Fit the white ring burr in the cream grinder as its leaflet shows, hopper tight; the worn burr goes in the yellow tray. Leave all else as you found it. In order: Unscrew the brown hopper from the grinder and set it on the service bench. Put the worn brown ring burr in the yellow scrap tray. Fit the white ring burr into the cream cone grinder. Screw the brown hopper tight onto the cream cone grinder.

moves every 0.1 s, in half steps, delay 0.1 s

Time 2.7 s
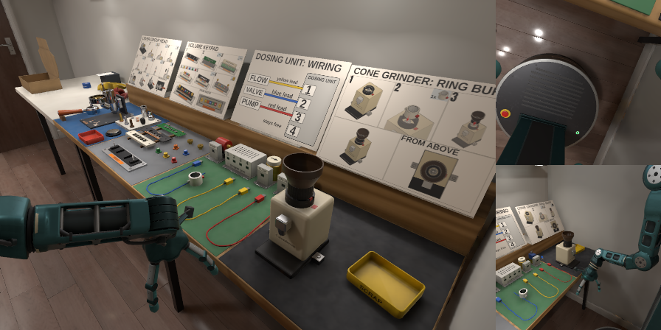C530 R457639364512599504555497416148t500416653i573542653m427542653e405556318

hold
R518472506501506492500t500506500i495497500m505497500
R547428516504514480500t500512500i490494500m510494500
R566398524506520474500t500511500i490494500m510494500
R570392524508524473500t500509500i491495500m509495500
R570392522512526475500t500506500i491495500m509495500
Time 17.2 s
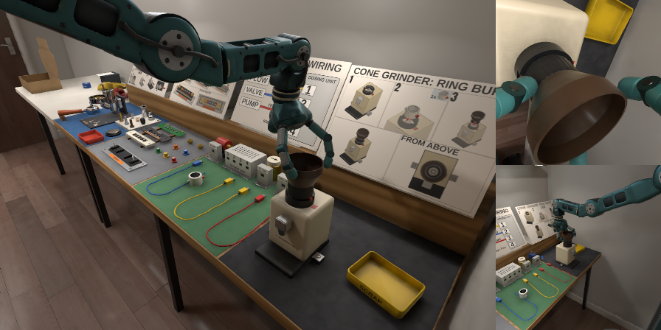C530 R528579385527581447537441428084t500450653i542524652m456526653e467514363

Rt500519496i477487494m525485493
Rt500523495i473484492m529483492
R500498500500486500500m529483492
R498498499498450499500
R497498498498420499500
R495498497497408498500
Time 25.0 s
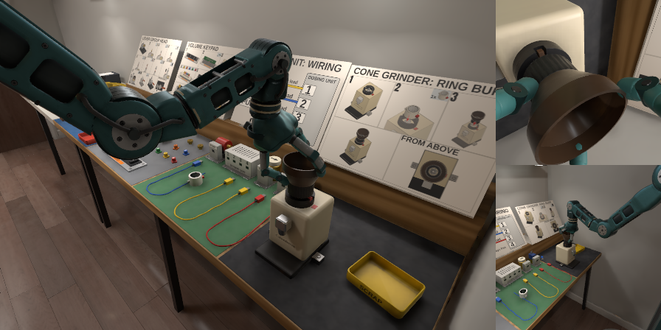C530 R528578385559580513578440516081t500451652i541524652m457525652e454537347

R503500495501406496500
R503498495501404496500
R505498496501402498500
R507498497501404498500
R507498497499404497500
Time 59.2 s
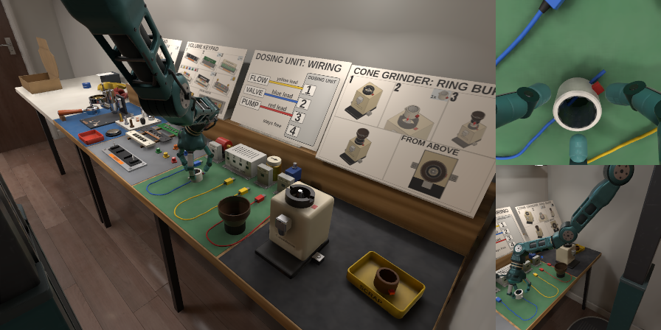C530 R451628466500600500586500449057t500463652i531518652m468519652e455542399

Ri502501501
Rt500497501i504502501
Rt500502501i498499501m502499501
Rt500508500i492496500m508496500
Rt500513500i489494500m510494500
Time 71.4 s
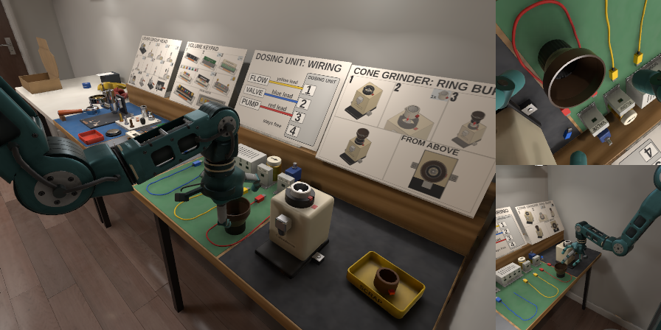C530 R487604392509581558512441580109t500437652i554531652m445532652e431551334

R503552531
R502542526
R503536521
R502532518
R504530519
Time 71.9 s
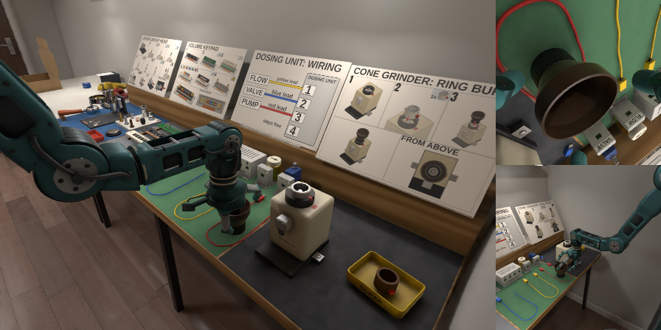C530 R488617399508581558512441580109t500437652i554531652m445532652e434549339

R502530518
R502518511
hold
hold
R498500499
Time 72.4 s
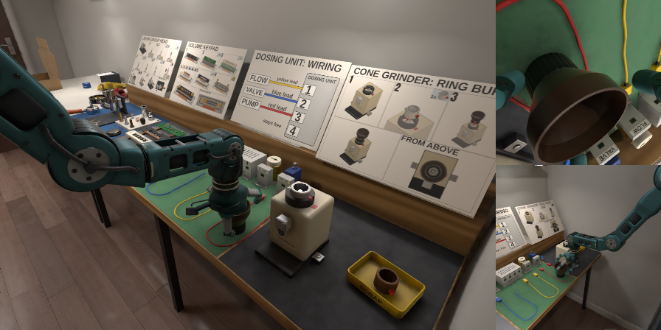C530 R489622403509581558512441580109t500437652i554531652m445532652e437547342

Rt500505500i497498500m503498500
Rt500511500i492496500m508495500
Rt500513500i489494500m511494500
Rt500508500i489494500m511494500
Rt500504500i489494500m511494500
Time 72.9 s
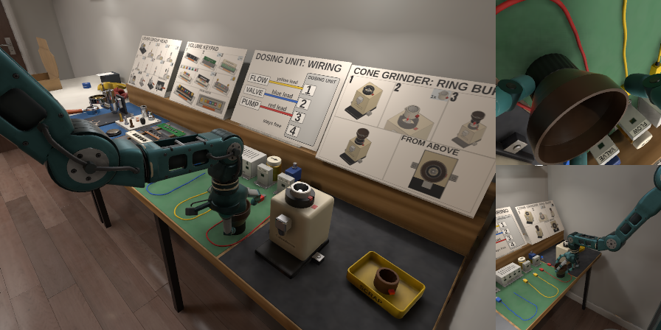C530 R488622403509581558512441580089t500448652i546527652m454527652e437547342

Rt500494500i497498500m503498500
Rt500499500i493496499m508496499
Rt500501500i491495499m509495499
Rt500509499i486492498m515492498
Rt500509499i485491498m515491498
R501494498t500509499i484491497m516491497
R501468498500496500500i483490497m517490497
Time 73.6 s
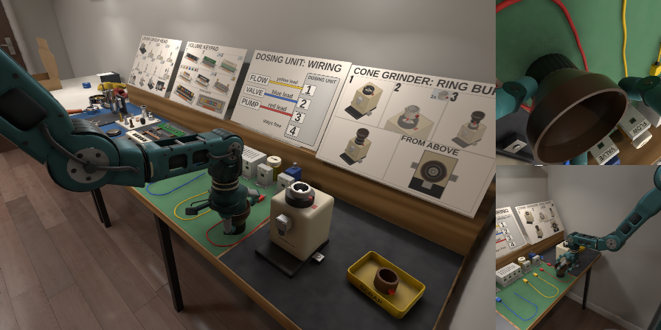C530 R488622403509581558512441580082t500450652i542525652m458524652e437547342

R506436499500492500500t500510499i482489496m519489496
R515410496500480500500i480489496m520489496
R523398491500466500500t500511498i479488495m521488495
R528394490500460500500t500512498i478488495m522488495
R527396492500460500500t500513498i477487494m523487494
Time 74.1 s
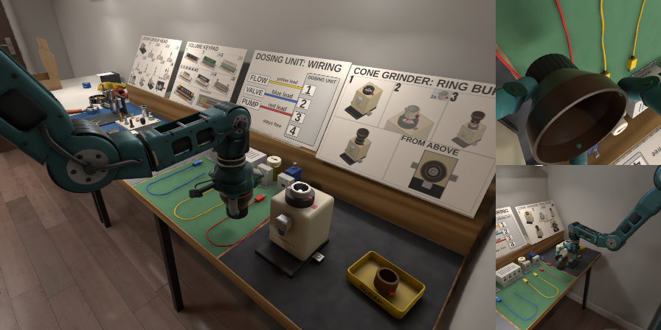C530 R491604401500581558501442581081t500450652i542524652m458524652e439547341

R527396492502460497500t500514498i476486494m524486494
R531396490503460495500t500515498i475486494m525486494
R547408481502462494500t500516497i474485493m526485493
R564426473502466494500t500517497i473485492m528485492
R582454464500476500500t500518497i472484492m529484492
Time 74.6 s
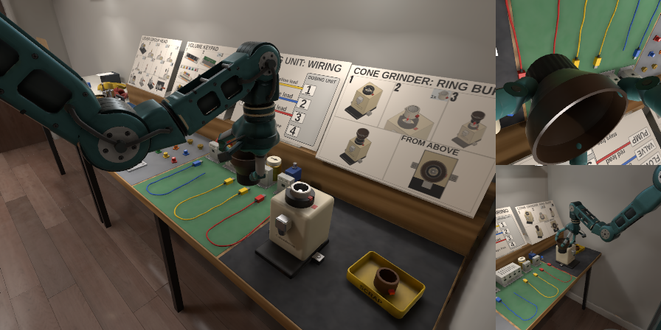C530 R499577398482581556470441575081t500450652i542524652m458524652e451539345

R597480460496484507500t500519497i470484491m530484491
R601494458496488507500t500520496i469483490m531483490
R595500460498492503500
R566512470499496502500
R535522485498498499500
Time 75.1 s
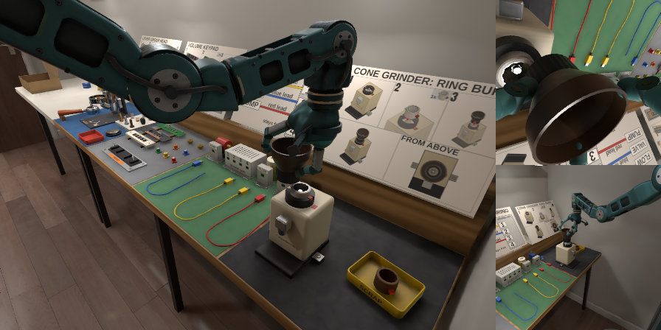C530 R523571387470581551460441570080t500451652i541524652m458524652e473520345

R511518495
hold
hold
hold
hold
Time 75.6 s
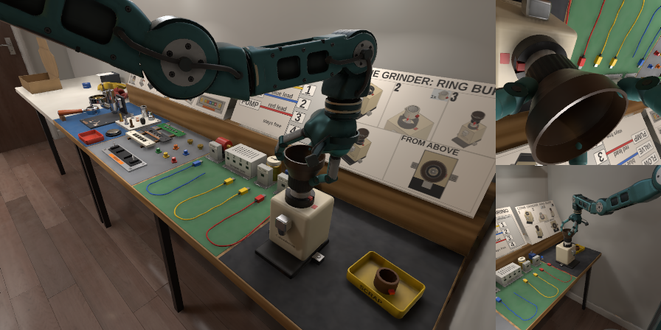C530 R528574385470581550459442570080t500451652i541524652m458524652e477514345

R500504500498500499500
R499508502497500498500i469484490m531483490
R499510502497500498500i469484490m531483490
R499512502i469484490m531483490
R500514500i469484490m531483490
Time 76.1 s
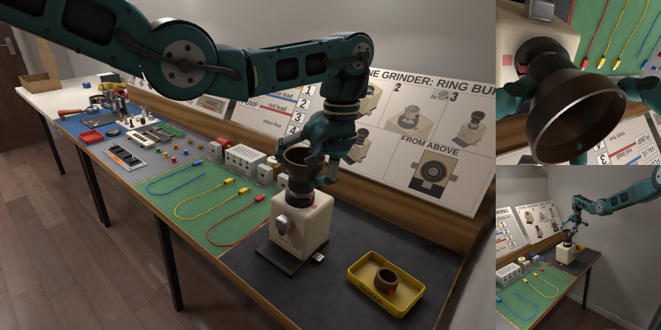C530 R528576385471582549458443571080t500451652i541524652m458524652e476515345

R500514500i469484490m531484490
R500508500i469484490m531484490
R500502500500506500500i469484490m531484490
R500502500500540500500i469484490m531484490
R498502499502576501500i469484490m531484490
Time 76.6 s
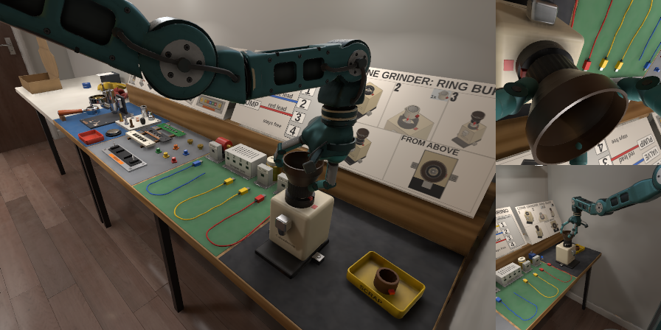C530 R527578385472583549459444572080t500451652i541524652m458524652e476515345

R497504501503592499500i469484491m531484491
R497504501504596501500i469484491m531484491
R497504501507596500500i469484491m531484491
R496504502506596499500i469484490m532484490
R498504503506598499500i468484490m532484490
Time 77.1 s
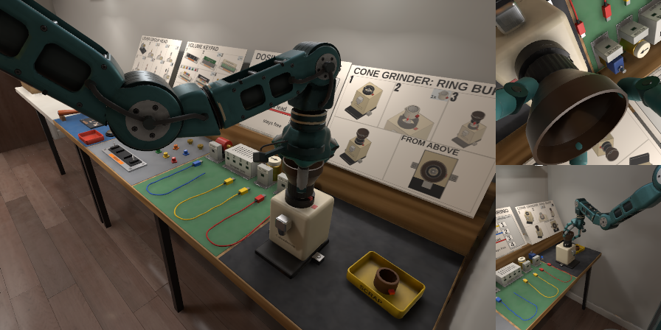C530 R528578385516581556521442578080t500451652i542524652m458524652e463532341

R498504503507598497500i468484490m532484490
R499504504505596496500i468484490m532484490
R499504504504596498500i468484490m532484490
R501504506503596499500i468485490m532484490
R503504507503596499500t500519497i468485490m532484490
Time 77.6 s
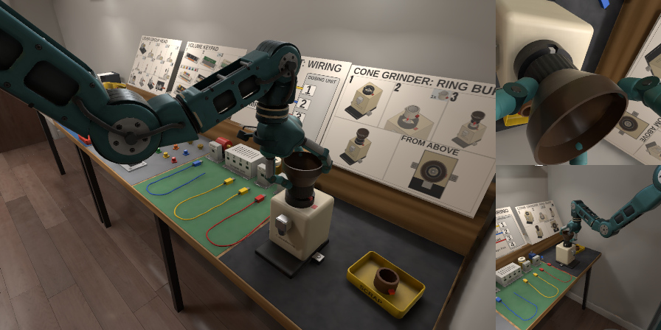C530 R528578385554581523574441533080t500451652i542524652m458524652e455537345

R503502507503596499500i468485490m532484490
R504502505502596501500i468485491m532484490
R505502506502596501500i468485491m532484490
R507502504503596499500i469485491m532484490
R505500503503594499500i469485491m533484490
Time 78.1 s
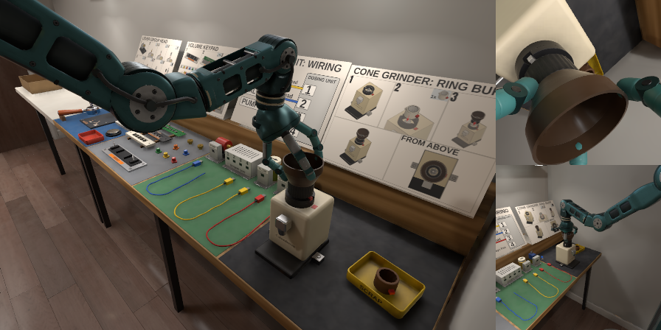C530 R528579385551582473573443462080t500451652i541524652m458524652e459528355

R505500503503588499500i469486491m533484490
R505500503500556500500i469486491m532484490
R503500502i469486491m533484490
R502500501501502498500i469486491m532484490
Ri469486491m532484490
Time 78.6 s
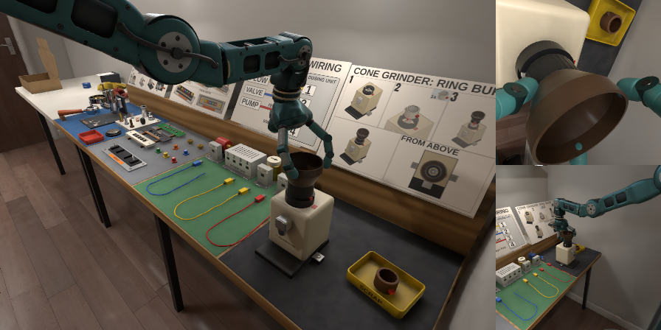C530 R528579384526582449538443427080t500451652i541524652m458524652e467514362

Ri468486491m533484490
Rt500515498i476489494m525488494
Rt500505500i491496499m509496499
Rt500499500i501500500m499500500
Rt500499500
Rt500498500i501501500m499501500
Rt500498500i502501500m499501500
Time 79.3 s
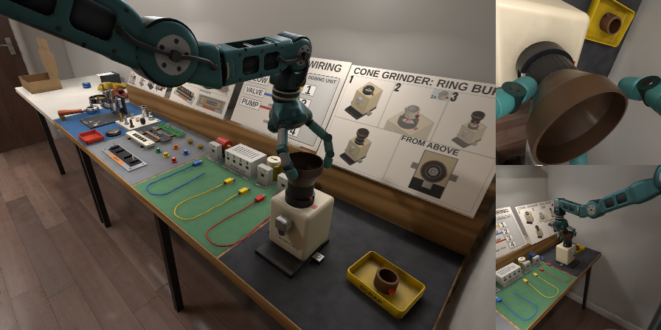C530 R528579384527582450538443427084t500449652i543525652m456525652e467515361

Rt500495500i506503500m496502500
Rt500493500i507504500m493504500
Rt500495500
Rm497502500
hold
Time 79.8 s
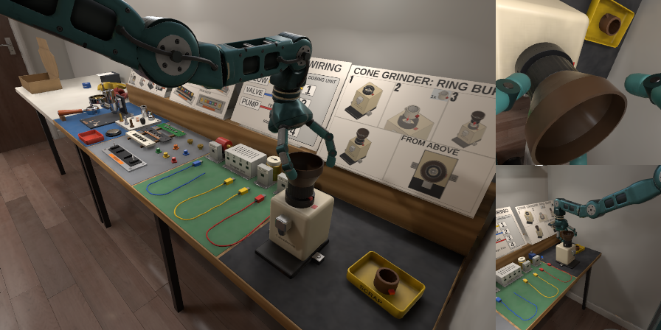C530 R528579384527582450538443427098t500442652i549528652m450529652e467515361

hold
R500500500500492500500
R498500499500456500500
R497500498498416499500
R493500496497396498500
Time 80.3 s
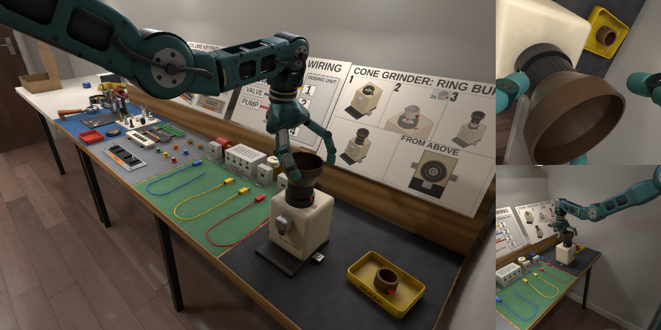C530 R529579385537582457553443437100t500442652i550529652m449529652e465519360

R495500494496392495500
R497500493496392495500
R499502494498394496500
R501502496499394497500
R502502497499392497500
